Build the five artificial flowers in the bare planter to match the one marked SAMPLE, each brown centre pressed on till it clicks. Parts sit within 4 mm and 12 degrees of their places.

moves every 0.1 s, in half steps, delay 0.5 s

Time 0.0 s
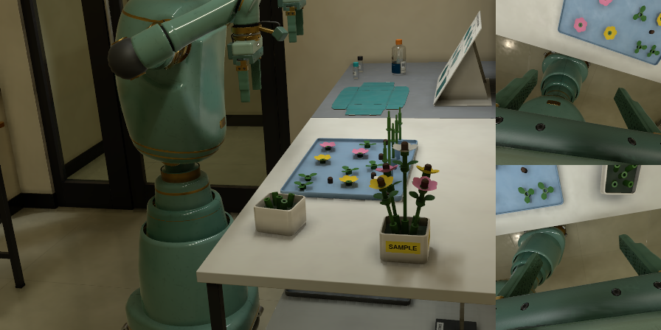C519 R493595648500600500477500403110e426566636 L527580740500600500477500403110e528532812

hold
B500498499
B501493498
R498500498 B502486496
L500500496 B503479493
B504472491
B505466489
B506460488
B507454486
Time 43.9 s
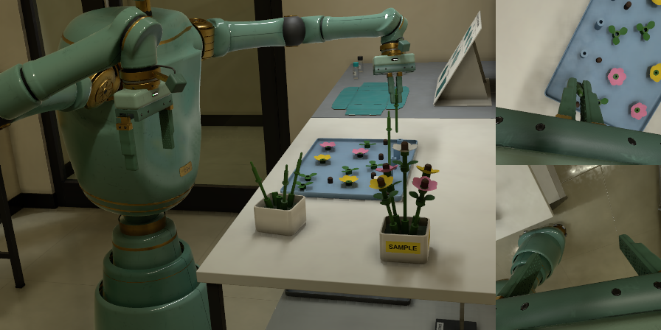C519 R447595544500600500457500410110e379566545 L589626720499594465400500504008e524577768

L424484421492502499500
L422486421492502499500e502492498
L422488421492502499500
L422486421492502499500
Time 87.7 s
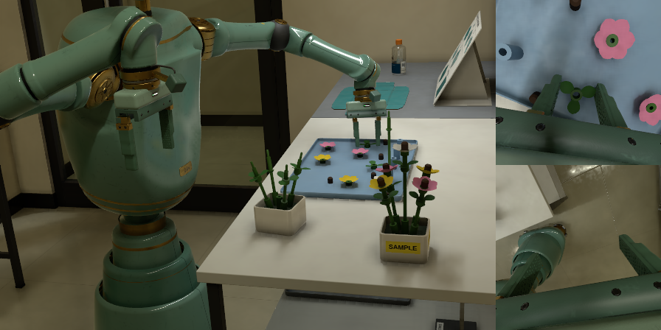C519 R447595543500600500457500410110e379566545 L573661735498597476400499506048e515582780

L451450432494490503500
L444450423494490503500
L442452417494488503500
L442456415492486503500e509488491
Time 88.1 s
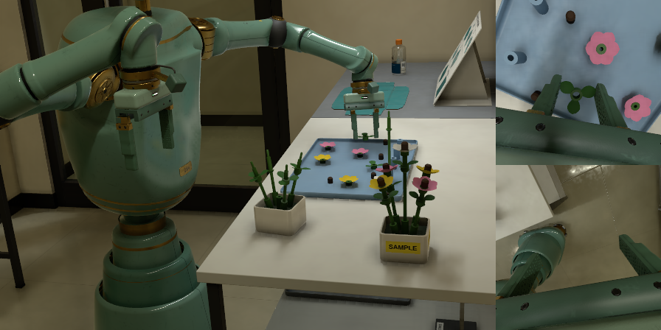C519 R447595544500600500457500410110e379566545 L571654731499597475400500503048e513580782

L442458415492486503500e513486489
L440460415492486503500
L440462415490486503500
L442462413490484501500
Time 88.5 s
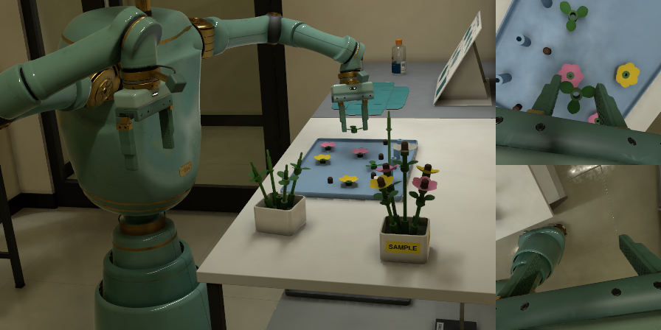C519 R447595544500600500457500410110e379566545 L561643716500596472400499496048e512577784

L442462413490484501500
L442464415492484501500
L442464413492484501500
L442466415492484501500
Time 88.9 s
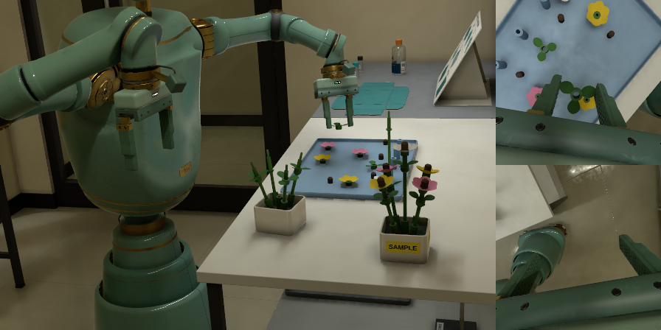C519 R447595543500600500457500410110e379566545 L548635698503594467401498485048e514575781

L440468413490484501500e539476428
L442470413490484501500
L442470413492484501500
L441472411492484499500
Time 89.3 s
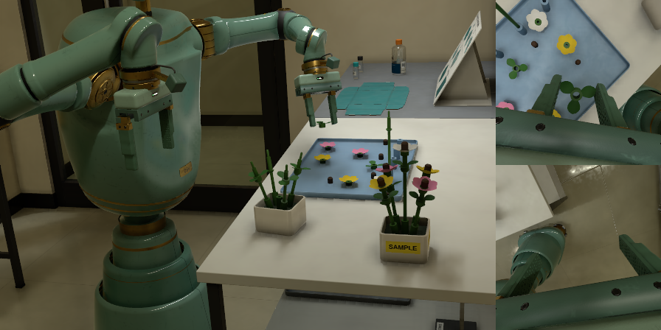C519 R447595543500600500457500410110e379566545 L535626678508592462404496471048e523573770

L441474411492484499500
L442476413494486499500
L444480413494488499500
L446484417494490499500
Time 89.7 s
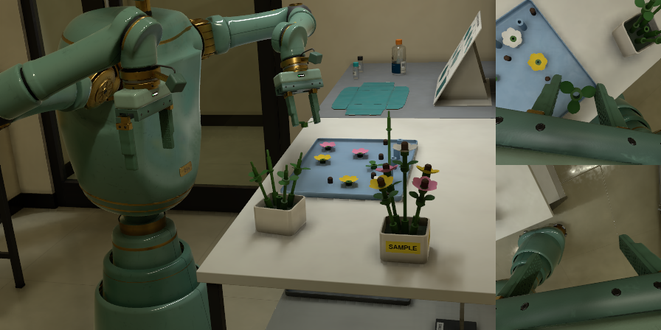C519 R447595544500600500457500410110e379566545 L524620661512590458408494462048e529569758

L453490424494490501500
L462498435494492501500
L473508452496494500500
L485514467
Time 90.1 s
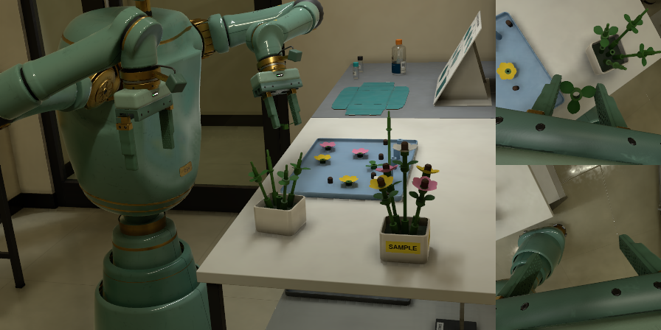C519 R447595543500600500457500410110e379566545 L512615642518588456412494452048e534562734

L495512484
L500506496
hold
hold
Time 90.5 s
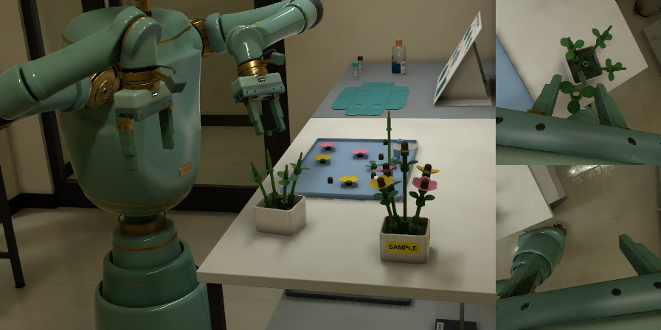C519 R447595543500600500457500410110e379566545 L503614627522586454416493446048e532558713

hold
L500510498498500498500
L502520496
L501526494498500498500
